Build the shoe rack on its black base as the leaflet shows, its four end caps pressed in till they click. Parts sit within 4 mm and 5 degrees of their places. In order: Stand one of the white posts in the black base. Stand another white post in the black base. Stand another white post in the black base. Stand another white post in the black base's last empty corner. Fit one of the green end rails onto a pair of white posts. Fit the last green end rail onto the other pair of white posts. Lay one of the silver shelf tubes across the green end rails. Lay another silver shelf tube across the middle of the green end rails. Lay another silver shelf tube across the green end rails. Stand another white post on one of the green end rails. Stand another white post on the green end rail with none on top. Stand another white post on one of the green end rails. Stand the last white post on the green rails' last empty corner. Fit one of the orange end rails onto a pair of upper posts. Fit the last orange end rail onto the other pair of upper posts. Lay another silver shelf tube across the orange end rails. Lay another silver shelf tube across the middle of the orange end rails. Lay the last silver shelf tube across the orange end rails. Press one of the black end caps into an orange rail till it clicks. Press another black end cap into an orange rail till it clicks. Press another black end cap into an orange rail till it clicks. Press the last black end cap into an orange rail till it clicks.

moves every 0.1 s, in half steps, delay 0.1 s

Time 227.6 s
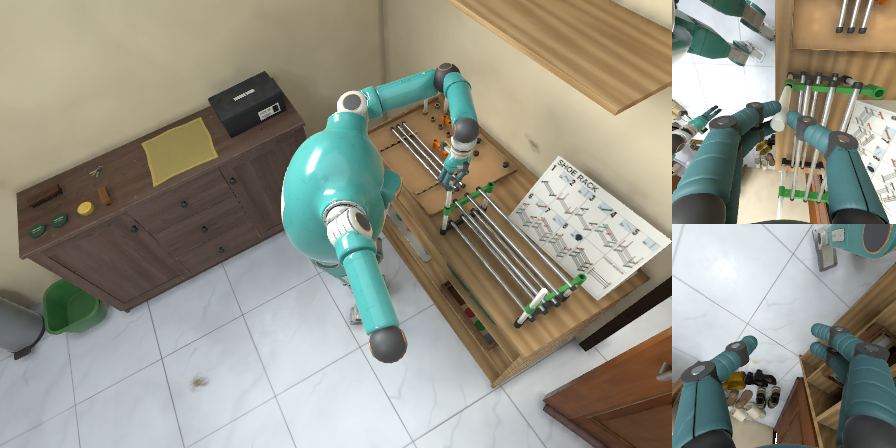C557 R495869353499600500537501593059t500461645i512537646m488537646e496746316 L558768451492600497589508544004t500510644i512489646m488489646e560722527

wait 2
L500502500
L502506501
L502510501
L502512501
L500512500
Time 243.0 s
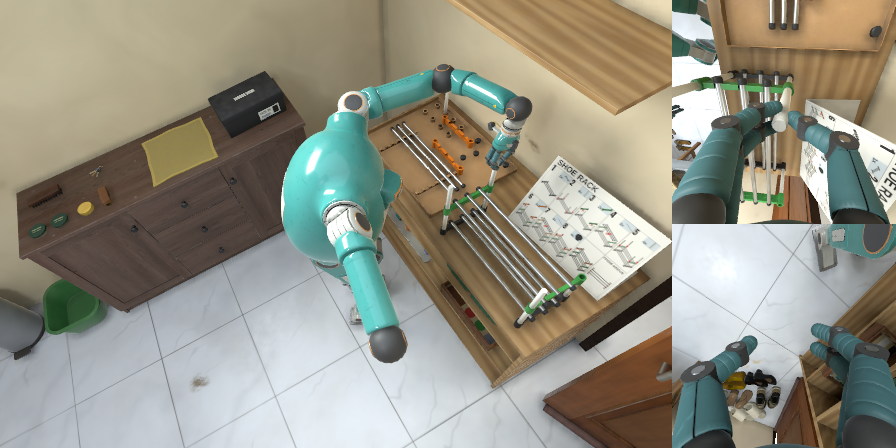C557 R495869353499600500537501593059t500461645i512537646m488537646e496746316 L600775473493600497589508544004t500511645i512490646m488490646e560728534

L500504500
L500500500
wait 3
Lt500485493i500514493
hold
Lt500491496i500509496m500506498
Lt500498500i500501500m500501500
Lt500501500i500499500m500499500
Lt500502500i500498500m500497500
Lt500503500i500497500m500496500
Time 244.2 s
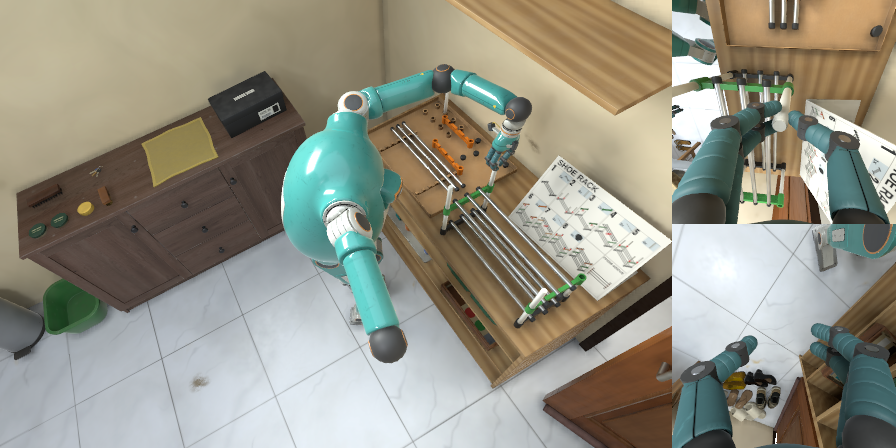C557 R495869353499600500537501593059t500461645i512537646m488537646e496746316 L600775473493600497589508544006t500512645i512489647m488489646e559728534

Lt500506500i500493500m500493500
Lt500507500i500492500m500493500
Lt500505500
Li500497500
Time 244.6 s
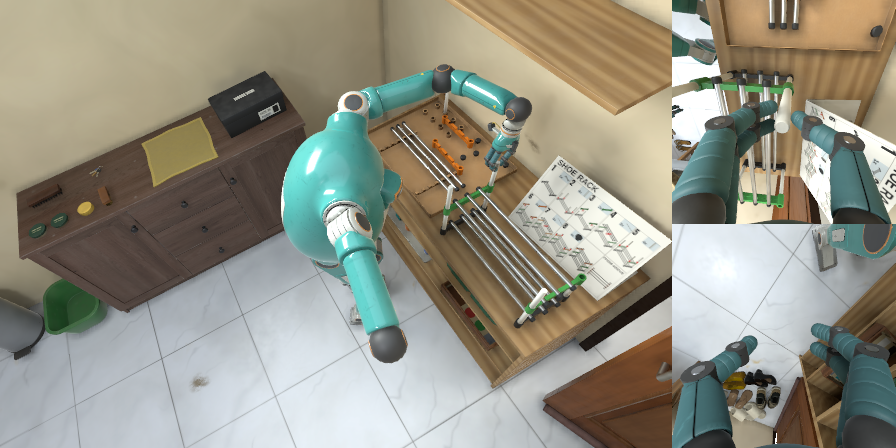C557 R495869353499600500537501593059t500461645i512537646m488537646e496746316 L600775473493600497589508544017t500518645i512484647m488483646e559728534

hold
L500492500t500504500i500496500m500496500
L500472500
L500458500i500497500
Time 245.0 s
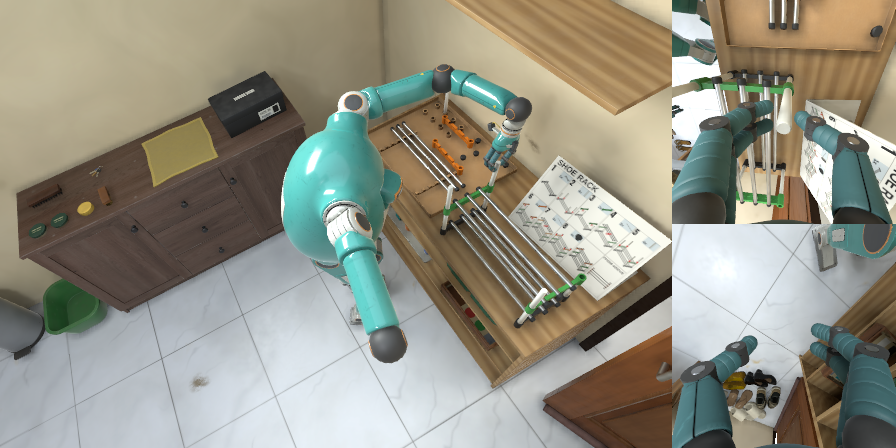C557 R495869353499600500537501593059t500461645i512537646m488537646e496746316 L600775473493600497589508544024t500521645i512480647m488480646e560728534

L499456507
L498466522e492468516
L496480546e484470538
L494494570
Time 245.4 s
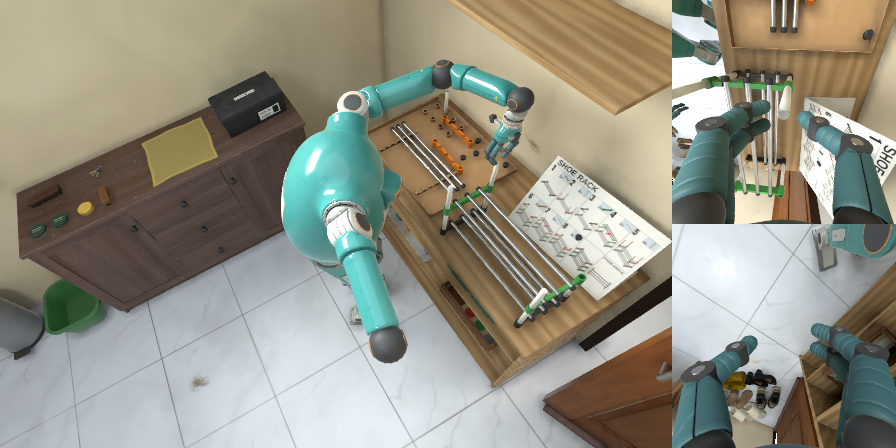C557 R495869353499600500537501593059t500461645i512537646m488537646e496746316 L600766475493600497589508544030t500524645i512477647m488477646e559723535

L491506592
L488516602
L487520606
L487524606
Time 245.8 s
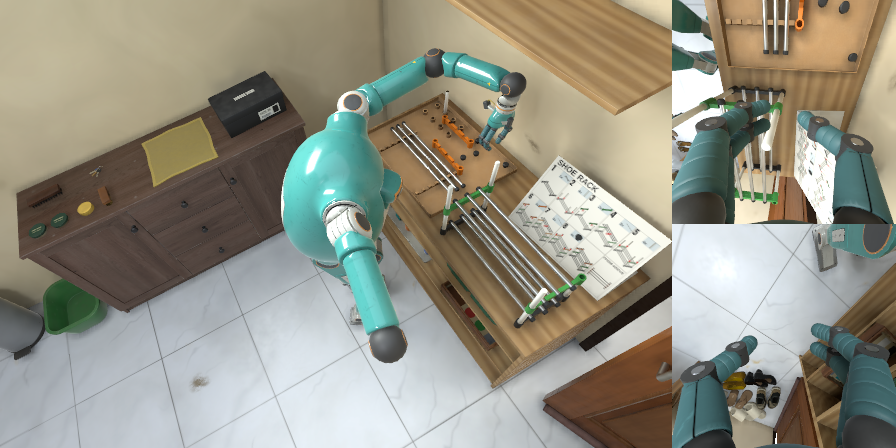C557 R495869353499600500537501593059t500461645i512537646m488537646e496746316 L598767493493600496589508544030t500524645i512477647m488477646e553722550

L488526605
L487528603
L487530603
L487532603
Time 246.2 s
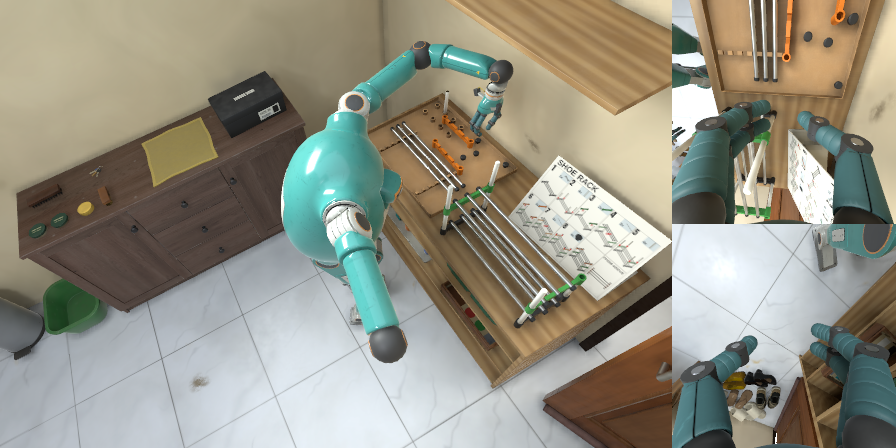C557 R495869353499600500537501593059t500461645i512537646m488537646e496746316 L595773515493600496589508544030t500524645i512477647m488477646e543724565

L488532602
L488534602
L488534602
L488536602
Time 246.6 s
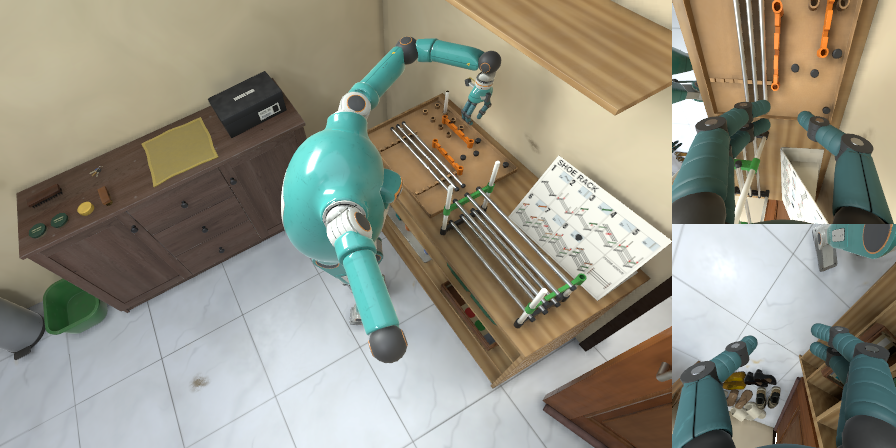C557 R495869353499600500537501593059t500461645i512537646m488537646e496746316 L592779537493600496589508544030t500524645i512477647m488477646e531725576

L488536602
L488534602
L489534600
L489534600
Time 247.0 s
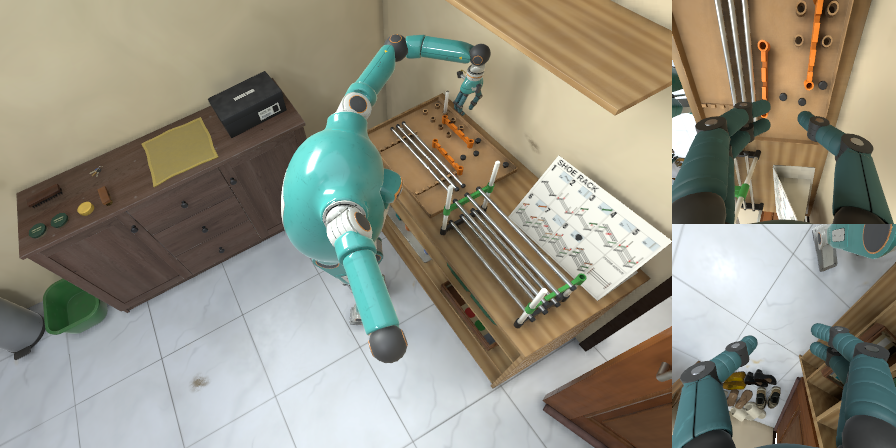C557 R495869353499600500537501593059t500461645i512537646m488537646e496746316 L590787559493600496589508544030t500524645i512477647m488477646e522726583

L488534602
L488534602
L489534600
L489534600
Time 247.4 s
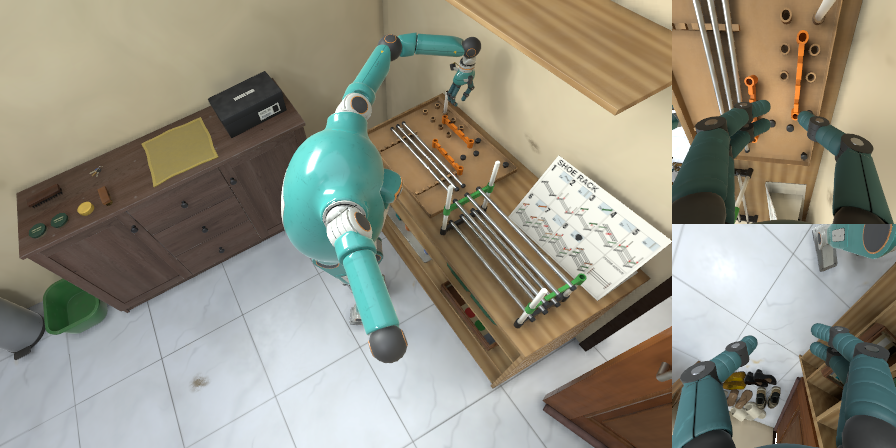C557 R495869353499600500537501593059t500461645i512537646m488537646e496746316 L587794581493600496589508544030t500524645i512477647m488477646e517728585

L489536600
L490534596
L492530587
L492524572
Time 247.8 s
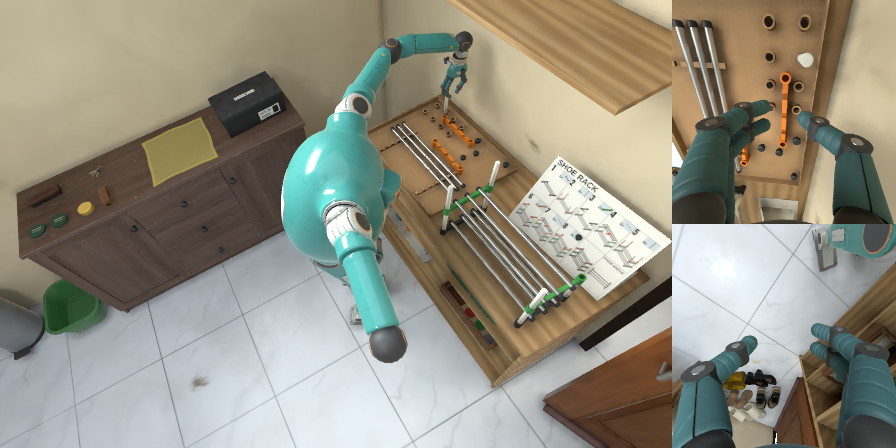C557 R495869353499600500537501593059t500461645i512537646m488537646e496746316 L585802603493600496589508544030t500524645i512477647m488477646e518732585

L494518555
L495512537
L499506517
hold
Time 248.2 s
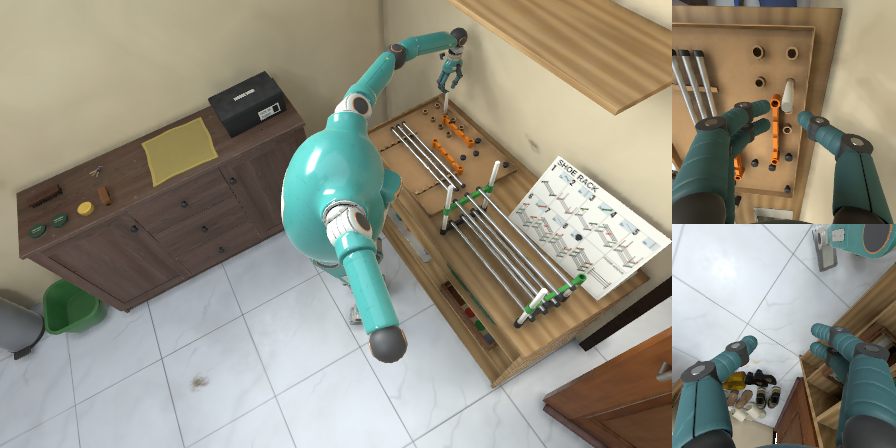C557 R495869353499600500537501593059t500461645i512537646m488537646e496746316 L583806615493600496589508544030t500524645i512477647m488477646e522737583

hold
hold
hold
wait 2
L502512501t500495500i500505500m500504500
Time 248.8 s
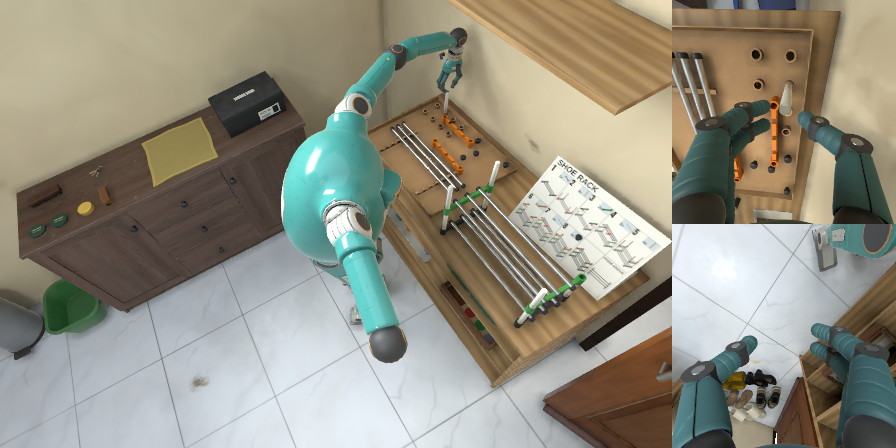C557 R495869353499600500537501593059t500461645i512537646m488537646e496746316 L584806616493600497589508544030t500524645i512477647m488477646e522737583

L503526503
L502534501499500502500
L502532501i500501500m500501500
L500526500t500493498i500505498m500505499
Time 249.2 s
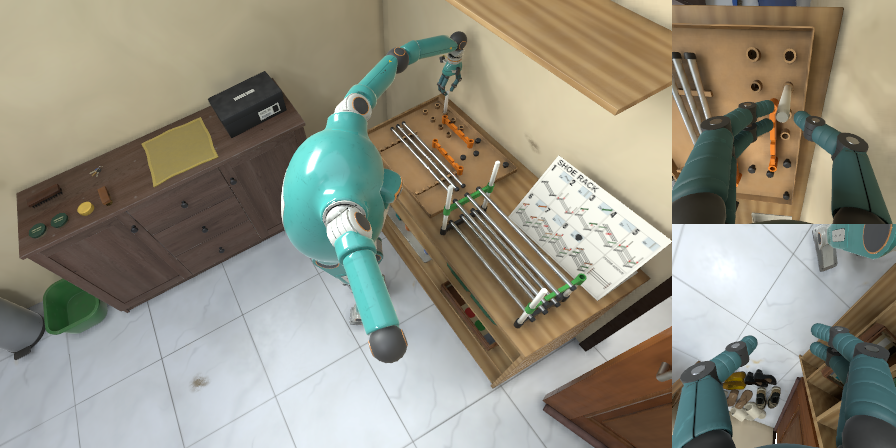C557 R495869353499600500537501593059t500461645i512537646m488537646e496746316 L584812616492600496589509545021t500519645i512482647m488481646e524740582

L500520500t500498500i500502500m500501500
L500512500t500493498i500506499m500505499
Lt500503501i500498501m500500501
hold
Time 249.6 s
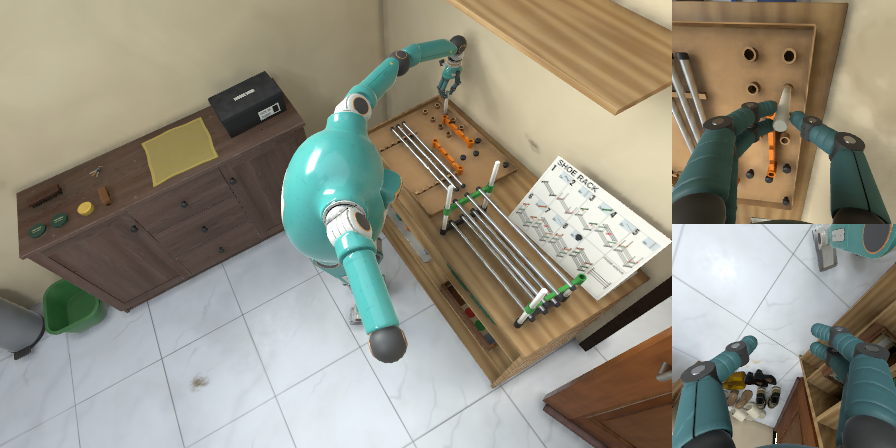C557 R495869353499600500537501593059t500461645i512537646m488537646e496746316 L584815616492600496589509545013t500515644i512485646m488484646e525742581

Lt500499502i500502501m500502501
Li500504500m500504500
Lt500495500i500505500m500505500
Lt500494500i500505500m500505500
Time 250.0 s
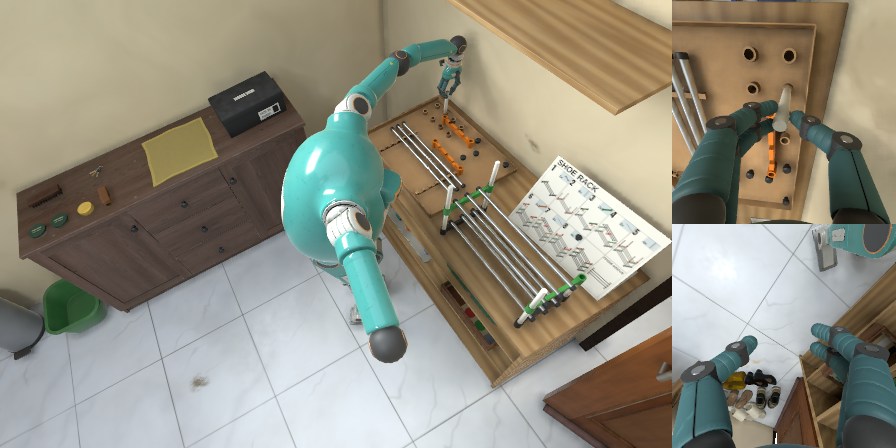C557 R495869353499600500537501593059t500461645i512537646m488537646e496746316 L584815616492600496589509545011t500514646i512486647m488486647e525742581

Lt500494500i500505500m500505500
Lt500499500i500502500m500500499
Lt500493497i500505498m500506498
Lt500487493i500510495m500510495
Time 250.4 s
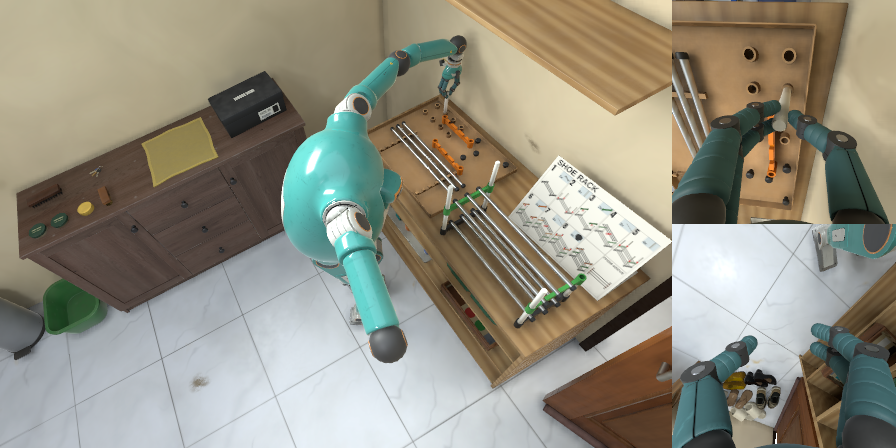C557 R495869353499600500537501593059t500461645i512537646m488537646e496746316 L584815616492600496589509545008t500513647i512488647m488487647e525742581

Lt500482491i500513494m500514494
Lt500488494i500509496m500509496
hold
Lt500489495
hold
L500496500
L500478500
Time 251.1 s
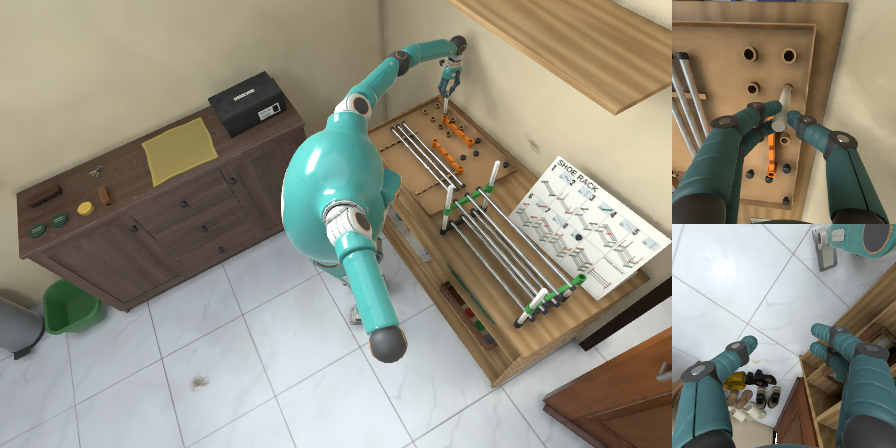C557 R495869353499600500537501593059t500461645i512537646m488537646e496746316 L584815616492600496589509545004t500511645i512490646m488489646e525742581

L501458498
L502448491
L502446478
L507446454500496500500
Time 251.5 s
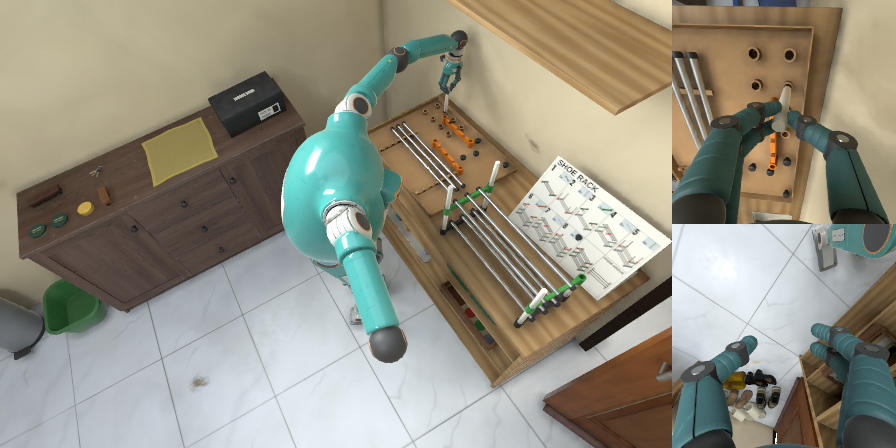C557 R495869353499600500537501593059t500461645i512537646m488537646e496746316 L584808615492600496589509544004t500511645i512490646m488489646e523738582

L513448431500492500500
L516454415500488500500
L517458408498486499500
L518464403497484500500
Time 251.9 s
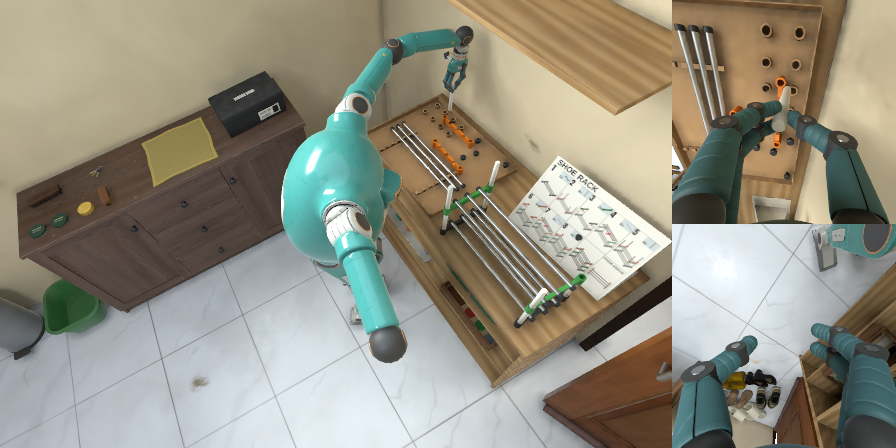C557 R495869353499600500537501593059t500461645i512537646m488537646e496746316 L587797602493600496587508549004t500511645i512490646m488489646e519731585

L518468403499484502500
L519472402500484500500t500488494i500509496
L521472400500484500500e517486488
L519474402499484502500
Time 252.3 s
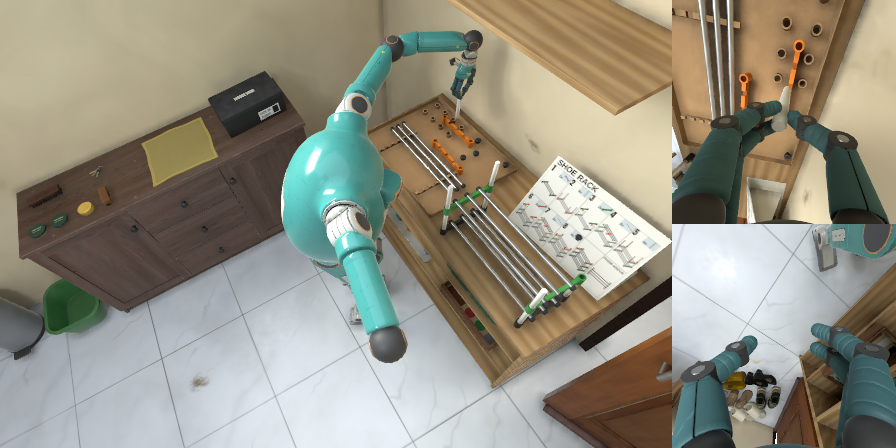C557 R495869353499600500537501593059t500461645i512537646m488537646e496746316 L591790581493600495581508559004t500511645i512490646m488489646e520728584

L521474400497484500500t500489495m500508497
L521472400498484499500
L518472403500486500500
L516474412500488500500
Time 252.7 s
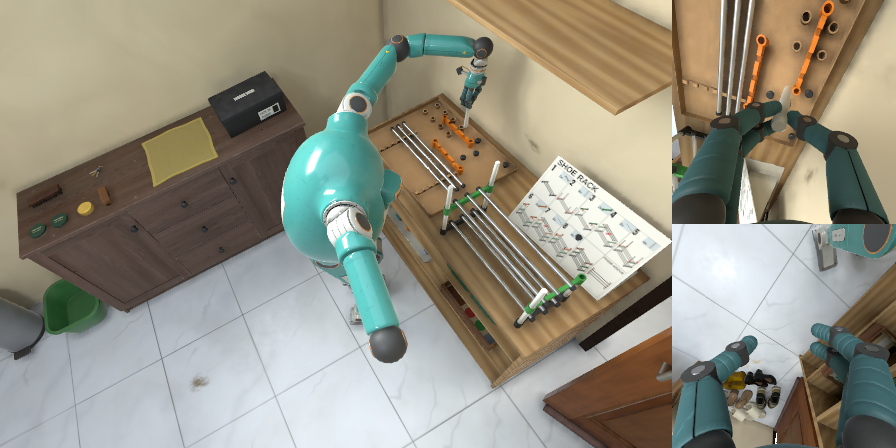C557 R495869353499600500537501593059t500461645i512537646m488537646e496746316 L595784560494600494573508568004t500511645i512490646m488489646e525726581

L515476422499488502500
L512482442
L509488464498496499500
L503494484
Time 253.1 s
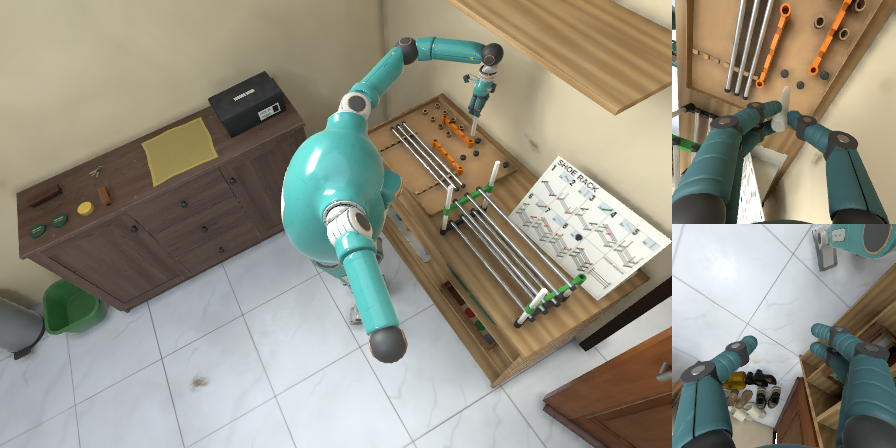C557 R495869353499600500537501593059t500461645i512537646m488537646e496746316 L598779543494600494568509573004t500511645i512490646m488489646e533726575

hold
L500500500
hold
hold
B502497494
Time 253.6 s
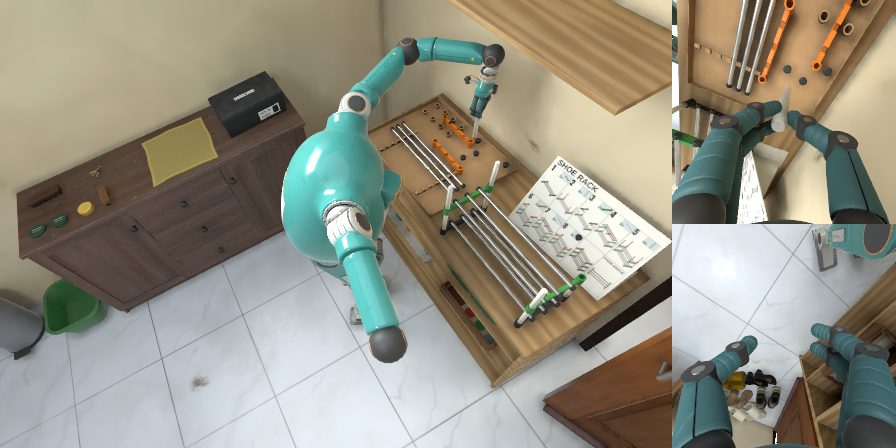C557 R495869353499600500537501593059t500461645i512537646m488537646e496746316 L599778541495600493567508574004t500511645i512490646m488489646e533726575

B506491485
B511485474
L502500494502500501500 B515479464
B518473454
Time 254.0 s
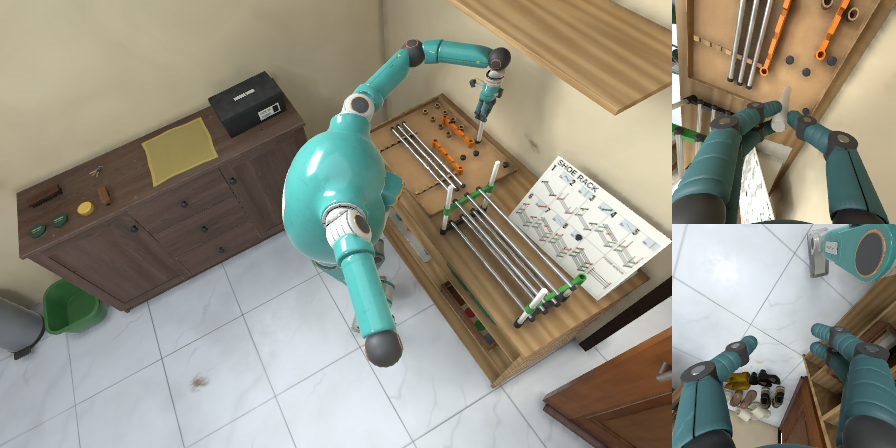C557 R493868349499600499541501591059t500461645i512537646m488537646e493746312 L604778533495600493570508571004t500511645i512490646m488489646e540726569

B520469447
B522466442
B524464439
B524463437
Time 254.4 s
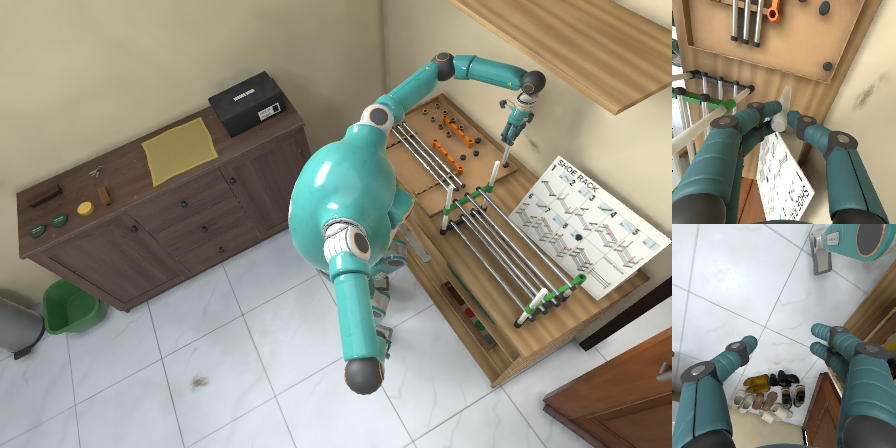C557 R484869333499600500555501584059t500461645i512537646m488537646e479746296 L622778497493600495580509560004t500511645i512490646m488489646e564726543

B524463437
B523464439
B521467444
B519471451
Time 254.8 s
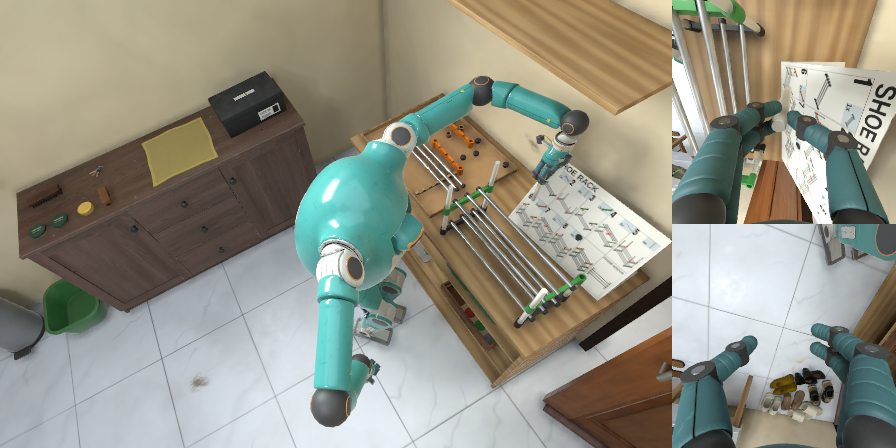C557 R470869315499600500569501572059t500461645i512537646m488537646e458746281 L636778451492600496590509544004t500511645i512490646m488489646e588726507

B516476458
B513481467
L500500503 B509487477
B504493489
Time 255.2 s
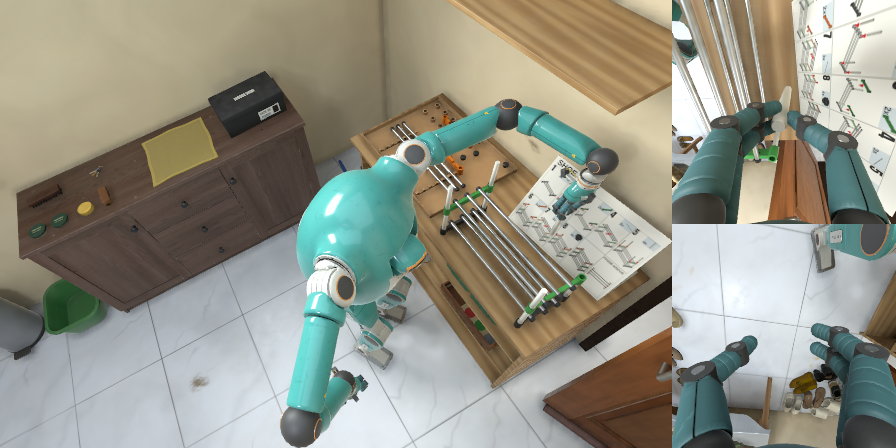C557 R459869304499600500578500563059t500461645i512537646m488537646e442746272 L641778418492600498594508532004t500511645i512490646m488489646e601726480

hold
hold
hold
hold
